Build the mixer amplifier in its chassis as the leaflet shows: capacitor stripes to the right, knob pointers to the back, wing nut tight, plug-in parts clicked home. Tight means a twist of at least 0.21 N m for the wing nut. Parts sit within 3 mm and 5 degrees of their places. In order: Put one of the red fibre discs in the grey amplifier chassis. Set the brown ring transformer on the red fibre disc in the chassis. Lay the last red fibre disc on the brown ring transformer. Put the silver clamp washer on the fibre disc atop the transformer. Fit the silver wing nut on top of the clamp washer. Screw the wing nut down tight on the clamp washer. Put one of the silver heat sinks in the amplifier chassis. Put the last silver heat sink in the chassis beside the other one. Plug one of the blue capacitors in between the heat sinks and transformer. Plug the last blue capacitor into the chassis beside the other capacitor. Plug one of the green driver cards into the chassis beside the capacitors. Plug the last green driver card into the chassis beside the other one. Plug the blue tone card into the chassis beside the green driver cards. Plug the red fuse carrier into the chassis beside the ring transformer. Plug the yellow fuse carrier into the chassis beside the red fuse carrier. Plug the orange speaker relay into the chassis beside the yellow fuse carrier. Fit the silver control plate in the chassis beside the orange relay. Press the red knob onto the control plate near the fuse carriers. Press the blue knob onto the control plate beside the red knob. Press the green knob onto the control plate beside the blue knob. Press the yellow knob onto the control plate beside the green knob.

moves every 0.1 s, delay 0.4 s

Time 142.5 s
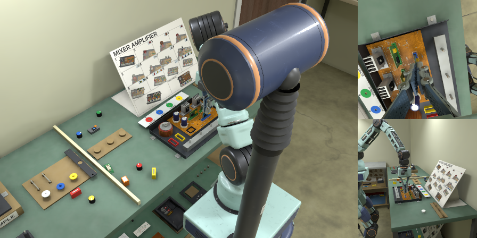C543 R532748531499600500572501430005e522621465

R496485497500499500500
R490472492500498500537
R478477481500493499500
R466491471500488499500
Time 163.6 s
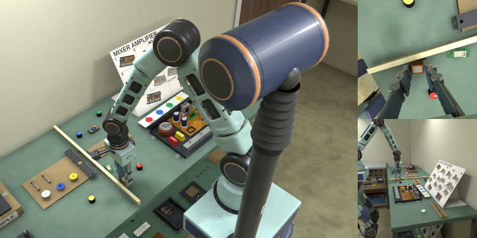C543 R455756446500600500431500573026e501612435

R502467502500501500500
R510464510500506500500
R520471521500512500500
R528485530499519500500
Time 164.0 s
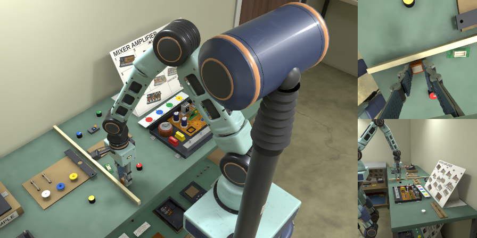C543 R455755446500600500431500573025e501612435

R533495536500524499500
R535500539500526499500
R535500539500526500500
R534500538500526500500
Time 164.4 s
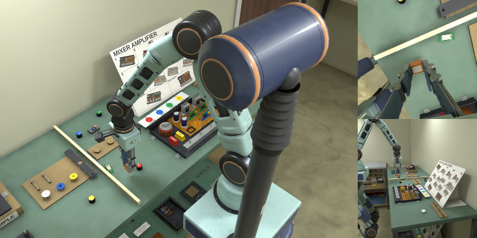C543 R461741452499600500441499581025e512604431

R535500538501527499500
R534500537501526499500e505502507
R535500538500526500500e505503509
R535500538500526500500e505504512
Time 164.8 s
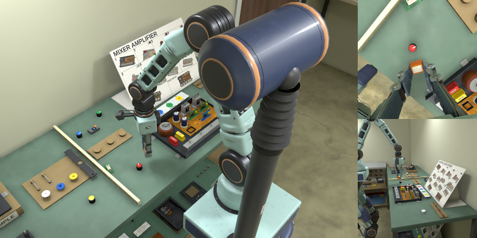C543 R476741469499600499477500597025e519603434

R535500538500526499500e505504514
R534500538501526499500
R534501538501526499500
R534502537501525500500
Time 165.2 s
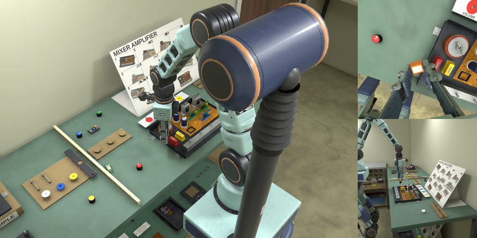C543 R491741485499600499517501599025e523603438

R532506535501524500500
R522516524500516500500
R512523513
R504516505501501499500
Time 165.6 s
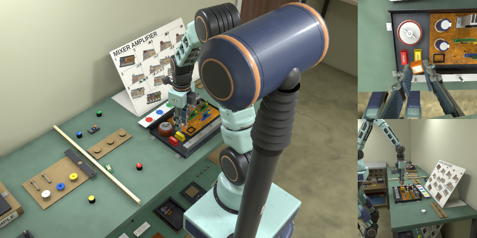C543 R509741504500600500559500581025e526607448

R501505501
hold
hold
R500503500499501500500
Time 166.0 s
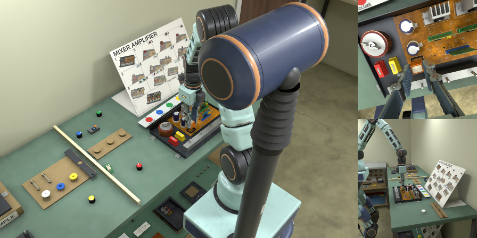C543 R515749512500600499570501571025e526611455

R500507500
R500509501500501500500
R500508500
R500508500
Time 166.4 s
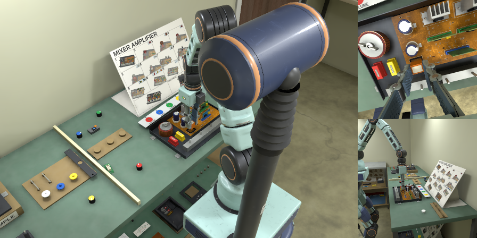C543 R515749512500600500570500571025e525612456

R500510499
R500513499499500500500
R500516499
R500517499
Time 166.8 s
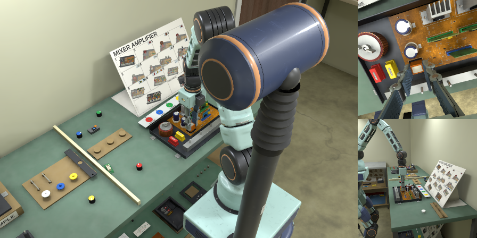C543 R515752512501600500571499570025e524614458

hold
hold
R500508499
R500500500
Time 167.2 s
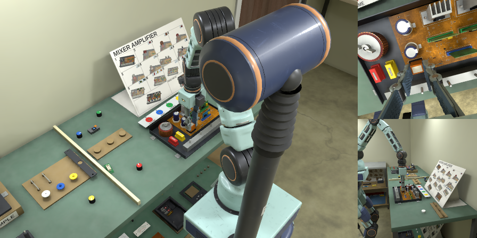C543 R515752512501600500571499570025e524614458

R500495500
R500492500
R500493500
hold
R500500500
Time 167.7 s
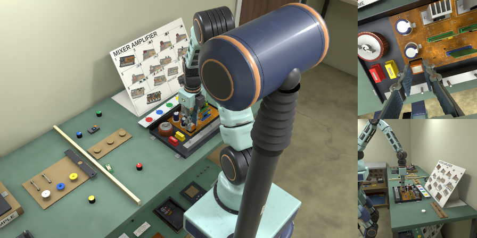C543 R515752512501600499571500570025e524614457

hold
hold
hold
R500503500
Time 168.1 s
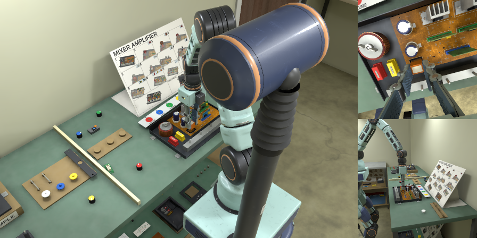C543 R515749512501600499571500570025e525612456

R500505500
R500507500
R500508500
R500508500
R500508501
R500509501
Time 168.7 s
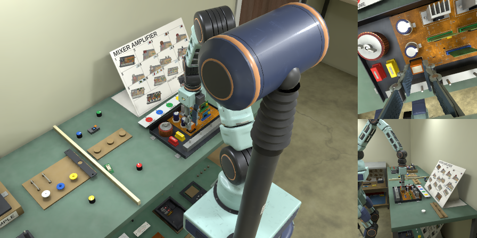C543 R515751512501600499571500570025e525613457

R500512501
R500512501500500500500
hold
hold
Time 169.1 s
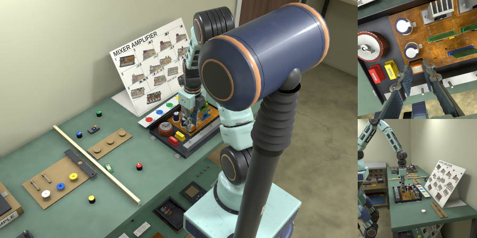C543 R515753511501600499571500570025e524614459

R500505501
R500500501
R500498501
hold
hold
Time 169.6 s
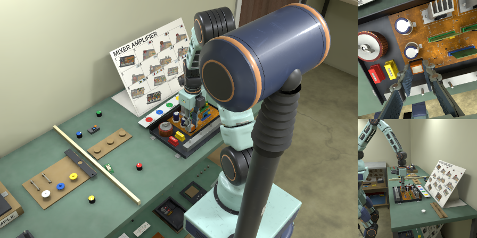C543 R515753511500600499571501570025e525615459

R500498501500500500510
R500498501500500500506
hold
hold
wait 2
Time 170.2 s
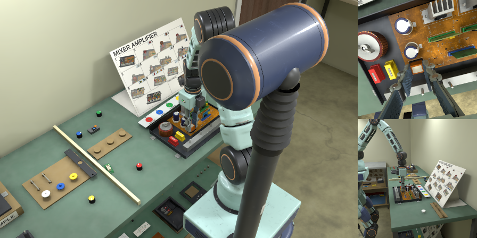C543 R515753512500600499571501570026e525614459

hold
hold
R500501499
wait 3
R500484501
R498470502500501500531
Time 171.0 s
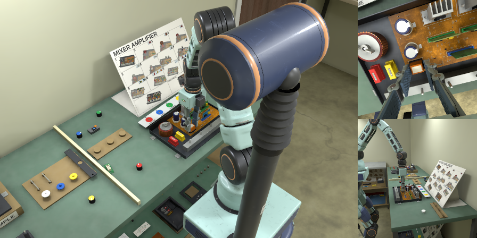C543 R515753512500600499571501570031e525614458

R494471507501508500500
R489482513500515499500
R485492517500521499500
R484498518500525500500
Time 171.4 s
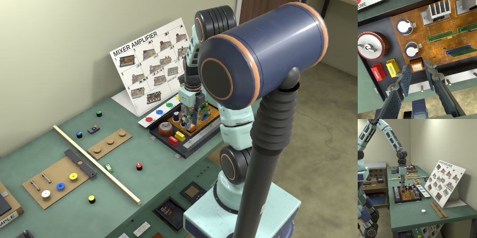C543 R515748512500600499571501570031e525613457

R484500518500526501500
R483500518500526500500
R484501518501526500500
R484501519501526500500
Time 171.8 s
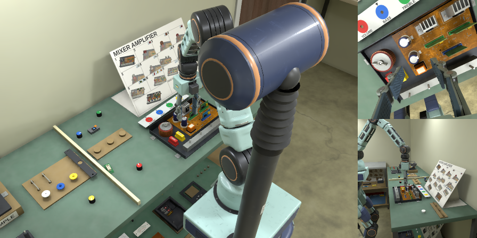C543 R510741518501600499587500550062e523611454

R484500518501526500500
R484500518501526500500
R483500519501526500500
R484500519501527501500
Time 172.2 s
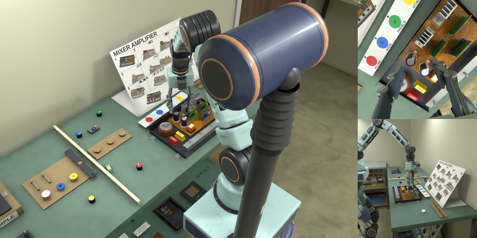C543 R503741526500600499599500511062e516617457

R484501518501527501500
R484502518500526500500
R484508517500523500500
R486514516501519500500
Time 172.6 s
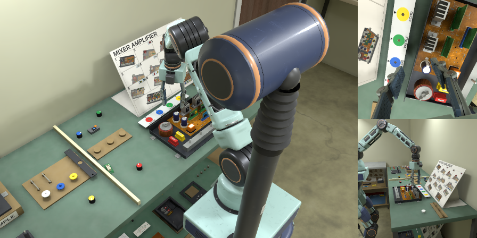C543 R496741534500600500596500471062e509623461

R491522511501512500500
R495526506
R498517502
R500505500
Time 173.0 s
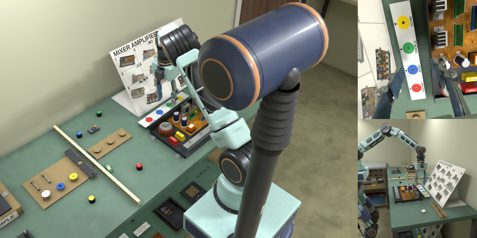C543 R489744542500600499578499438062e503632465

hold
hold
hold
hold
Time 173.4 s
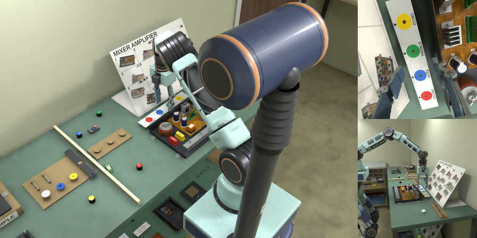C543 R487752544500600500574499433062e500639469

R501506501
R501512501
R500513501
R500511500
R500506500
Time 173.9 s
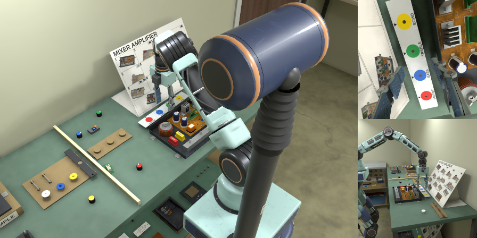C543 R487752544500600500574500433062e500639469

R500502500
hold
R500500499500500500460
R499500500500500500460
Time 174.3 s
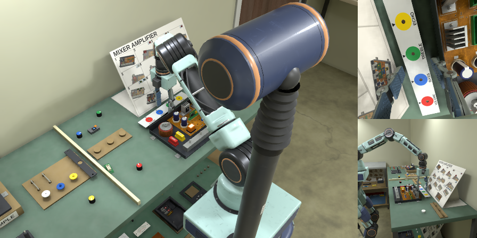C543 R487757544500600500574500433062e500642470

R499500500500500500460
R500500500500500500460
R500500500500500500490
R500500500500500500490
R500500500500500500490
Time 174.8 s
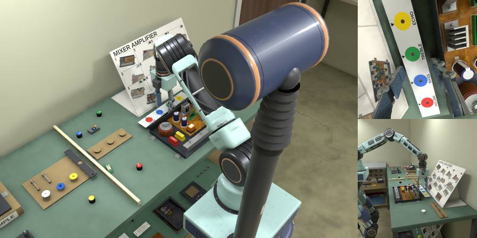C543 R487757545500600500574500433054e500642470

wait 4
R500484500
R502468498
R511463491
R522470482e508470481
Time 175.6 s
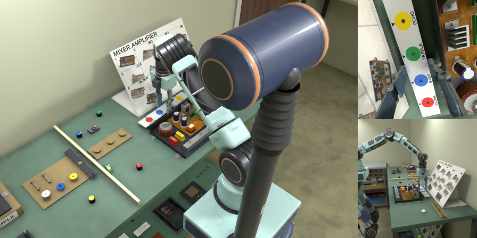C543 R487757545500600500574500433047e500642470

R531483475499501500500
R536494469
R539500467
R538500467500501499500
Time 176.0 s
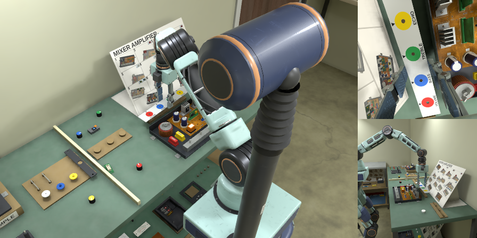C543 R489746543500600500574500433047e502635466

R539500466500502499500
R538500466
R539499467499501500500
R537500468
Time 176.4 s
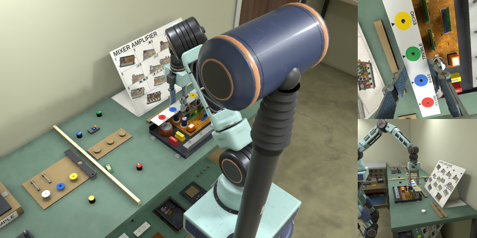C543 R504742530499600500573501432047e508622458

R530506474499501500500
R520510482
R510508491
R503502498
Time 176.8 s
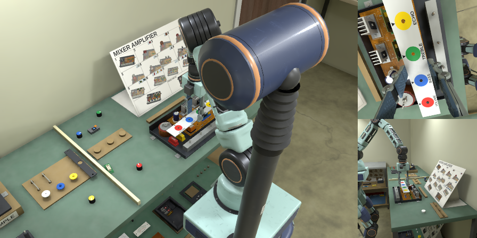C543 R521742515500600501572501431047e516612451

hold
hold
hold
hold
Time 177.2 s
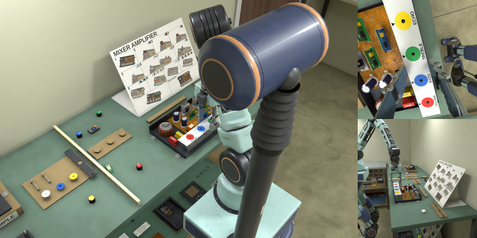C543 R530745507500600500571501430047e521609449

R500504500
R500508500
R500509500
R500507500
R500508500
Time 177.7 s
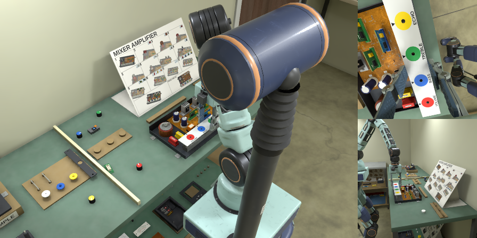C543 R530745507500600500571500430047e521610450

R500509500
R500509500
R500507500
R500504500
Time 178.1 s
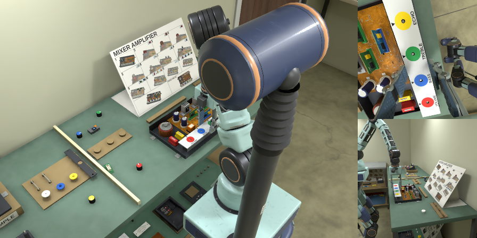C543 R530749507500600500571500430047e520611452

hold
hold
R500502500500500499510
R500502500500500500506
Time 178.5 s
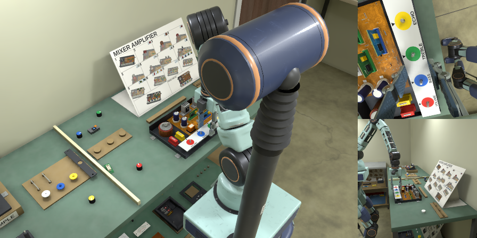C543 R530752507500600500571500430047e520613454

hold
hold
R499499499
hold
hold
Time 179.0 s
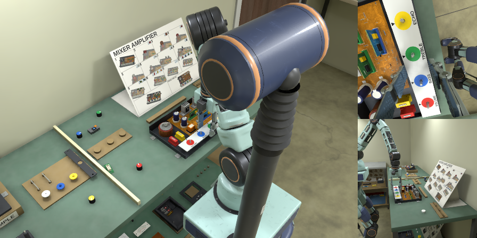C543 R530753507500600500571500430053e520613455

hold
R500484500
R496469498500500499483
R484471489500497499500
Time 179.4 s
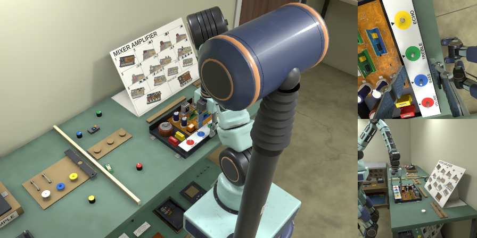C543 R530753507500600500571500430053e520613454

R470482479500494500500
R462491474500493500500
R460497472500492500500
R458500472499491500500
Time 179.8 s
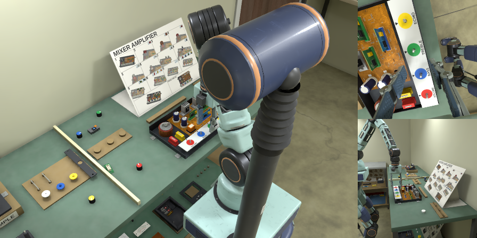C543 R529744506500600501572500430051e520610449

R458501471499491500500
R458501472499491500500
R459500472500492501500
R459500472500492501500
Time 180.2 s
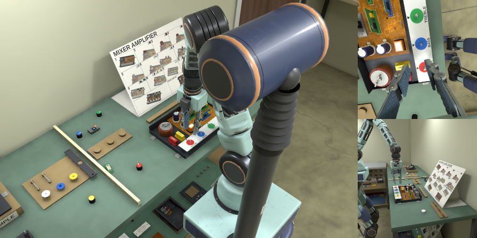C543 R512741494500600501579500439036e518605438

R458500471499491500500
R458500472499491500500
R459501472500491501500
R461505472500492501500
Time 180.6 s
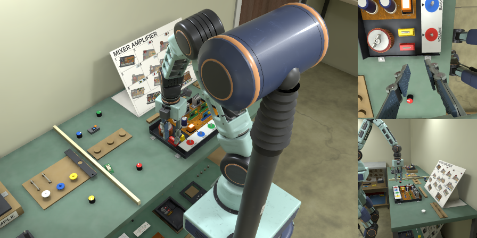C543 R493741482500600501587500450036e513604430

R464511475499493500500
R474520483499495500500
R488525493
R497518498
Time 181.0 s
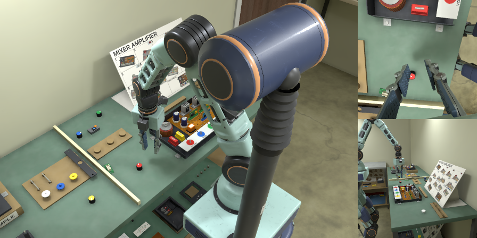C543 R475742469500600501593500463036e508604424

R500506500e496502500
R501500499500500501500
hold
R500501501
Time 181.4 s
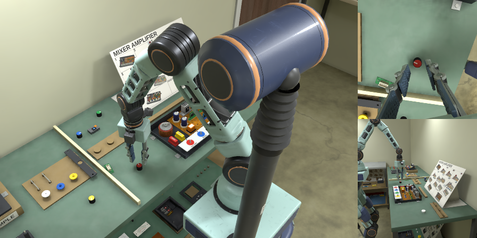C543 R466750463501600500595499468036e499609423

R500507501
R500514500500501500500
R501516500500502500500
R501515499
